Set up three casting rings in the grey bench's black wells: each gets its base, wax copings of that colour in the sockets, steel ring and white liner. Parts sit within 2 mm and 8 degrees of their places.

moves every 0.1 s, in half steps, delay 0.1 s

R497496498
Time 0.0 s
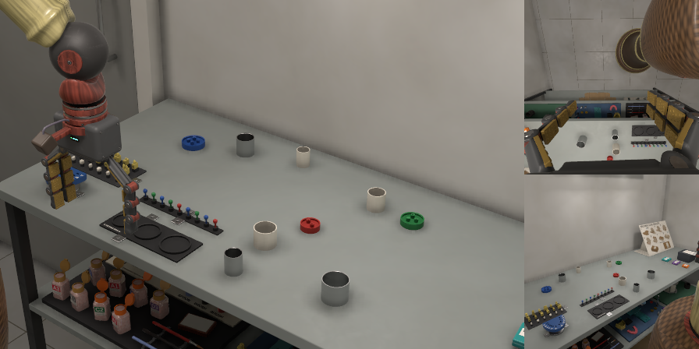C530 R436685534501600500418501558132e358547545

B502499500
R497498501 B509495500
R499498502 B517490500
B526485500
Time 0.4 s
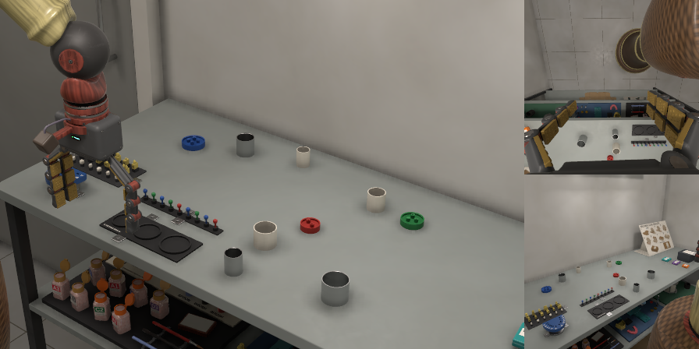C530 R439685535501600500418501558132e361547546

B533481500
B538478500
B542476500
B544475500
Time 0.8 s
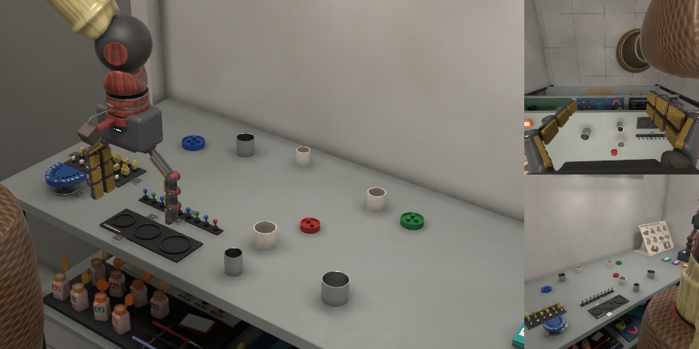C530 R456685543501600500418501558132e377547554

B544474500
B543475500
B539478500
B534481500
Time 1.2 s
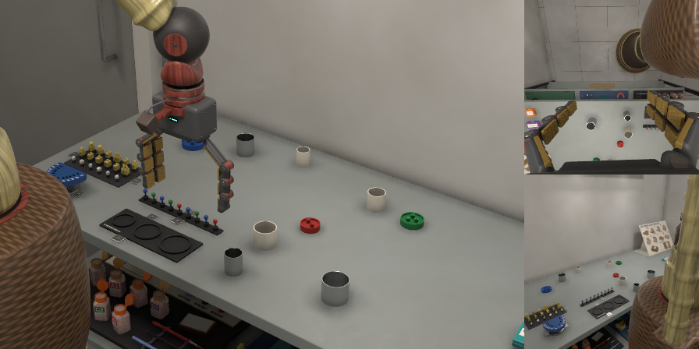C530 R473685551500600500418500558132e392547560

B527485500
B519489500
B509494500
hold
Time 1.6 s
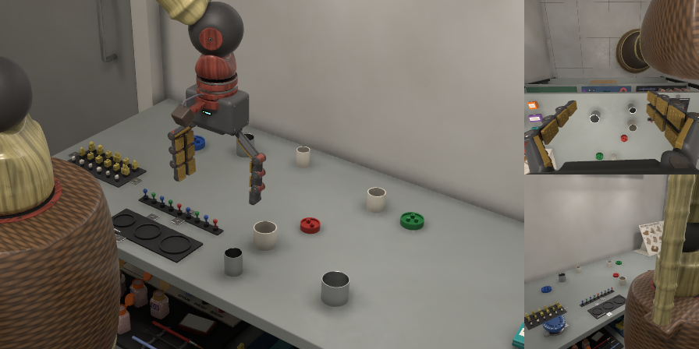C530 R484685556500600500418500558132e404547567

hold
hold
hold
hold
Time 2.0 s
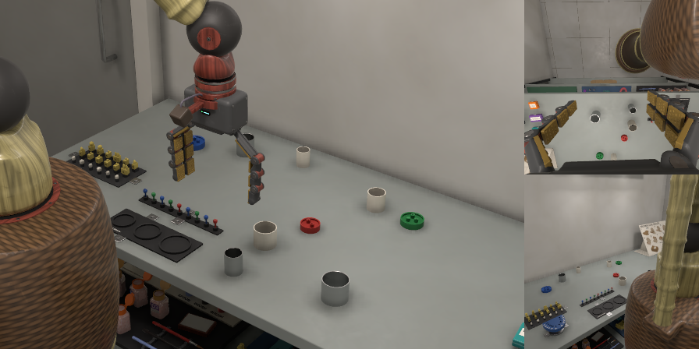C530 R483685556501600500418501558132e405547566

hold
hold
hold
R496498500
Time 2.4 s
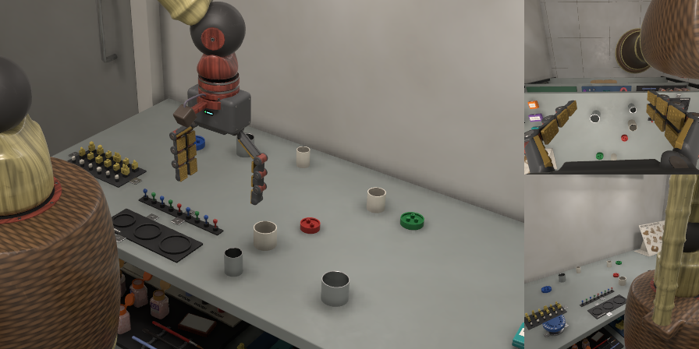C530 R483685556500600500418500558132e405547566

R497504501e503508499
R497516501e502520501
R498530499e500534500
R497542498e503542499
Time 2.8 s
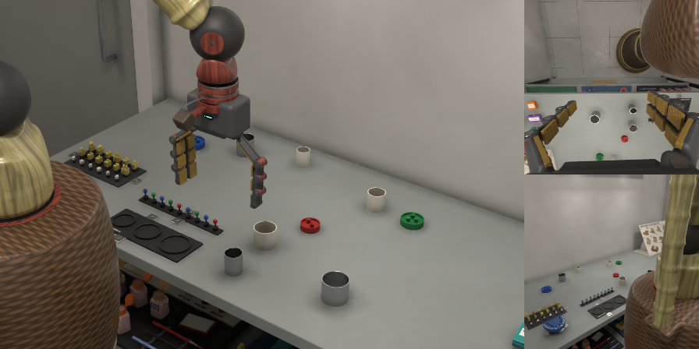C530 R483689556501600500418501558132e405551566

R497550498e507546500
R496548500e507546500
R497544501e503544499
R497538501e500542500
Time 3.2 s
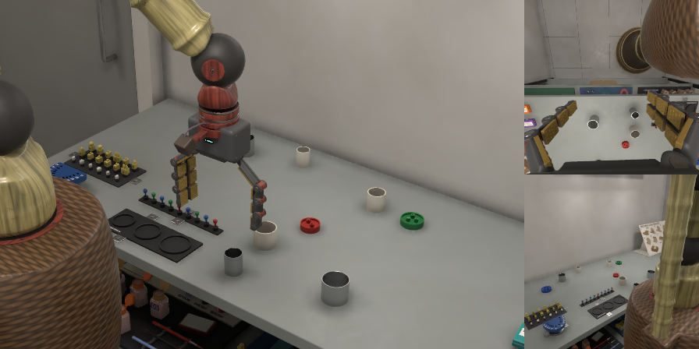C530 R483698556500600500418500558132e406558566

R497536498e500542500
R497536498e500542500
R498538499e500542500
R497540501e500542500
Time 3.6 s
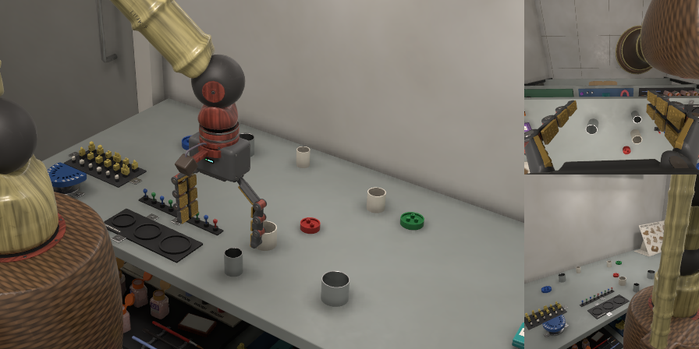C530 R483708556500600500418500558132e406569566

R497538501e500542500
R496536500e500540500
R497536498e500540500
R497538498e502540501
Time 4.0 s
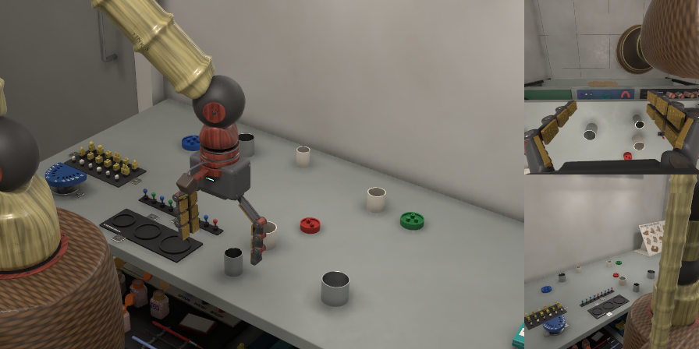C530 R483717556501600500418501558132e406578566

R498536499e500540500
R498532499e497538501
R497524501e492536502
R497512501e493524500
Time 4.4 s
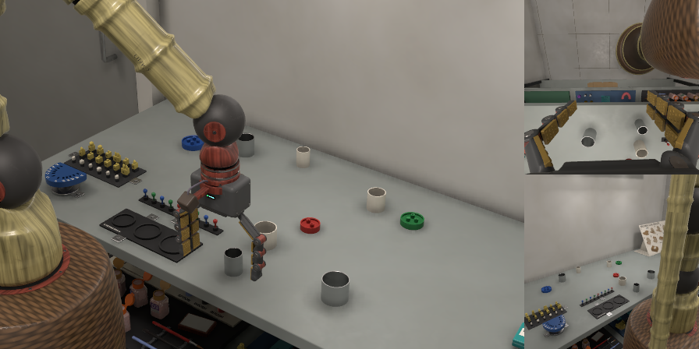C530 R483724556501600500418501558132e405586566

hold
hold
hold
hold
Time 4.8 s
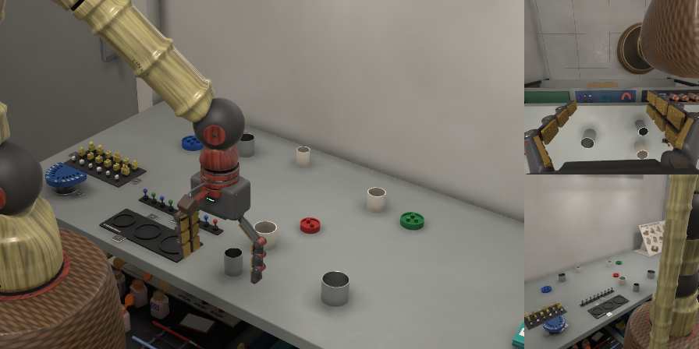C530 R483724556501600500418501558132e405587566

R499498502500500500460
R506500517500502500460
R515504537500502500460
R528510563500504500500
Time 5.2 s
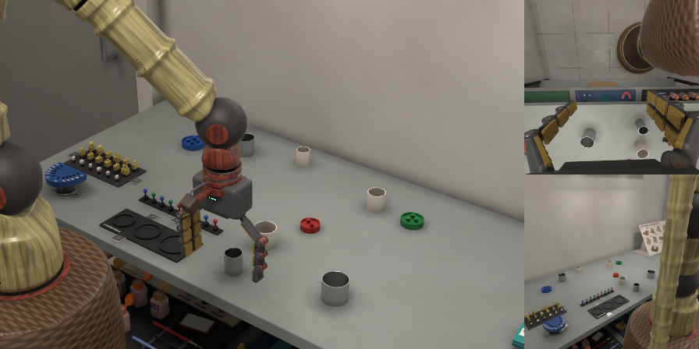C530 R485725560500600499419501559128e407587567

R537512583500504500460
R541514592500506500460
R543514596501506498460
R543514596503506499460
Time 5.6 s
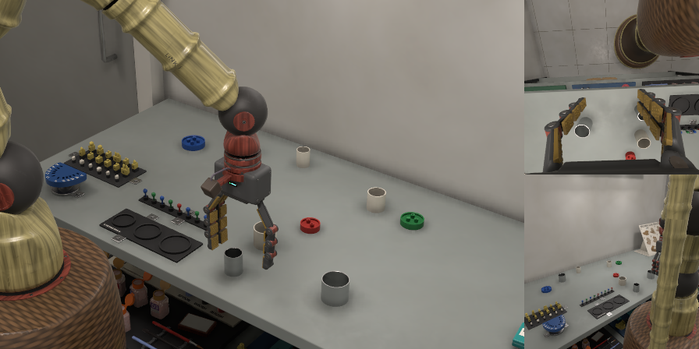C530 R494729578500600498421501562094e417590571

R542514594503506499468
R543516596503506499500
R543516596504506498500
R544516594504506498500
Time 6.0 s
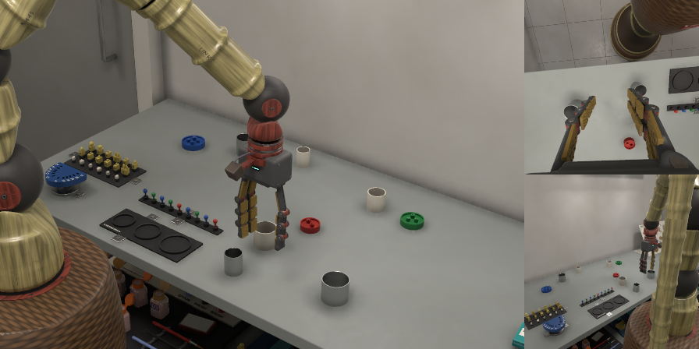C530 R504733599500600499424500565062e428594579

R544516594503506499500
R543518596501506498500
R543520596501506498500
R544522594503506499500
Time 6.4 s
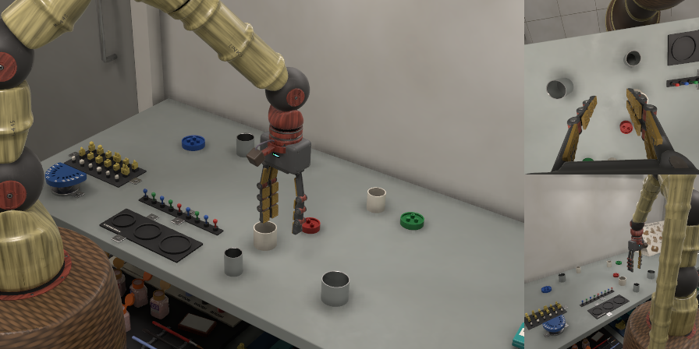C530 R513737619499600499427501569062e439600589

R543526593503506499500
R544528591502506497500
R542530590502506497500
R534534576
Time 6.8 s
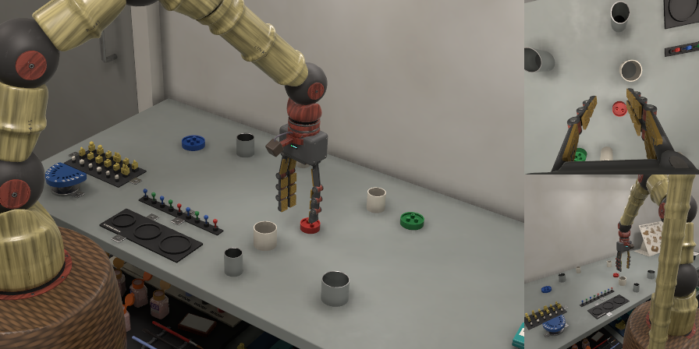C530 R523744638500600499430501572062e450609600

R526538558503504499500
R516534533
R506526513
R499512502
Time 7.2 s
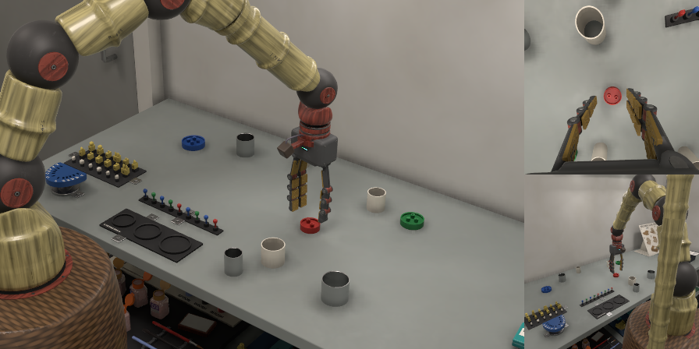C530 R527751647499600499432500573062e455616605

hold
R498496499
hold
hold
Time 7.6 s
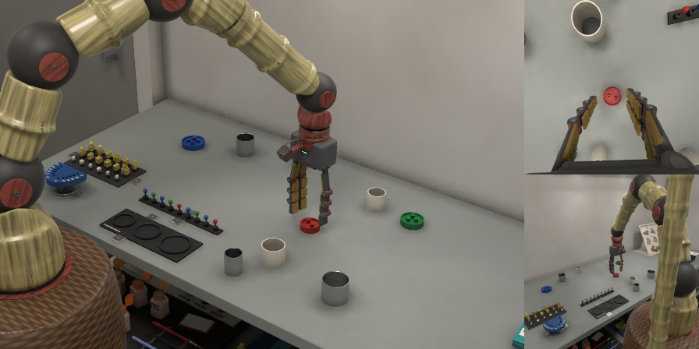C530 R527752647500600500432500573062e456617606

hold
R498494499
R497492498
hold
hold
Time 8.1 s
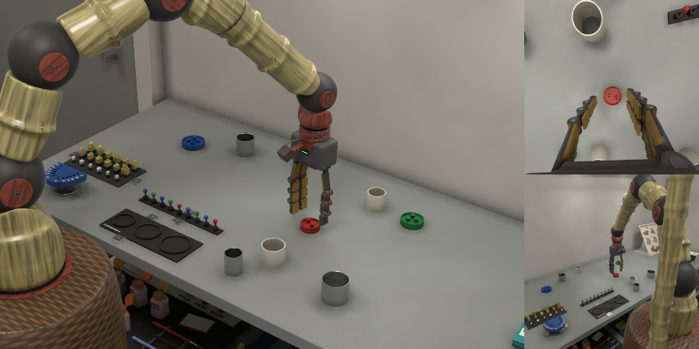C530 R527752646500600500432500573062e455617606

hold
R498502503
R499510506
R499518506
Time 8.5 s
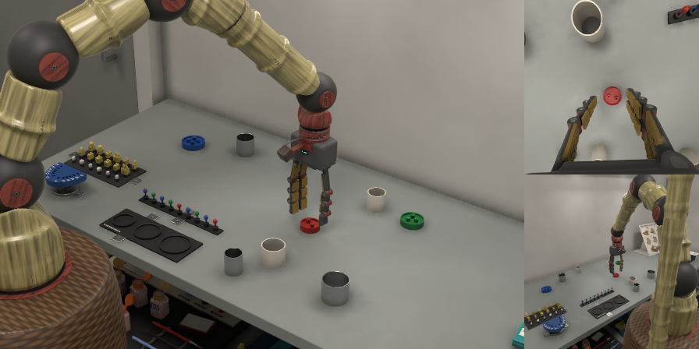C530 R527753647500600500432500573062e456617606

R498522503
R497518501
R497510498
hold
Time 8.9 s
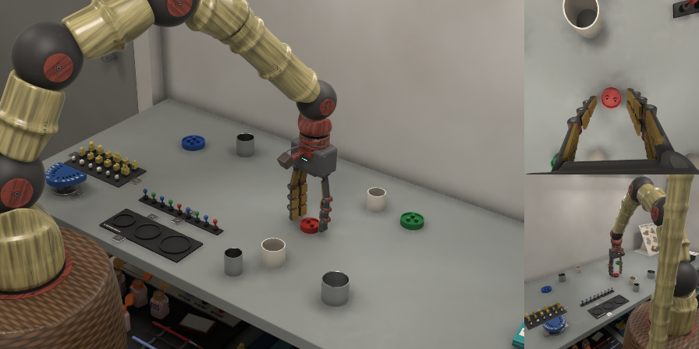C530 R527757648500600500432500573062e458620607

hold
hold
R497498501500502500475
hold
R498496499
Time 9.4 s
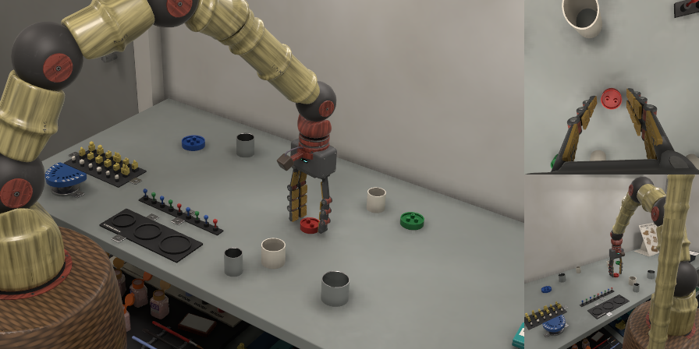C530 R527758648500600500432500574062e458620607

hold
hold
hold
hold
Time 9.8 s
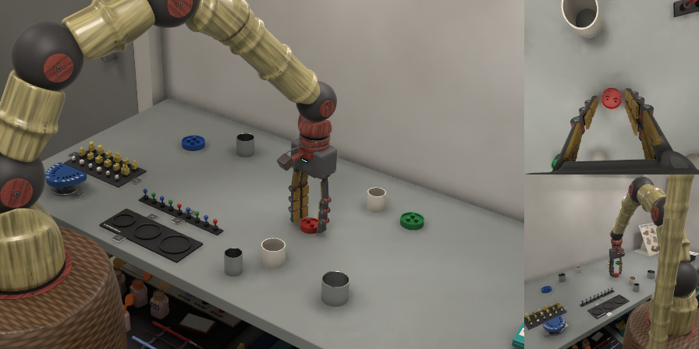C530 R527757647500600500432500574047e458620607

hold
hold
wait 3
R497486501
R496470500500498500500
